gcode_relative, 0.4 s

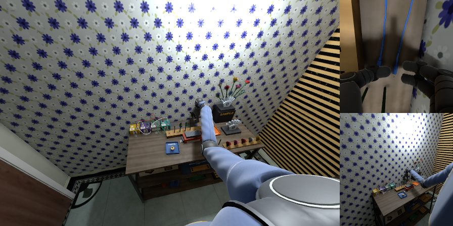R 929 -618 52, 11 -2 -99, 98 -15 12, 22, tips 0 -23 159, 15 21 160, -15 21 160. Base. Head -20 38. Camera 139 -38 900, 73 -27 -62, -34 -94 0

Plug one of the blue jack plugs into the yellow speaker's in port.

G91 G1 X0.1 Y7.6 Z-9.2 A-0.1 B-0.4 C-1.0 S17.3
M100 (thumb) 0.0 4.1 -1.9
M100 (index) 0.0 -2.6 -0.9
M100 (middle) 0.0 -2.3 -0.9
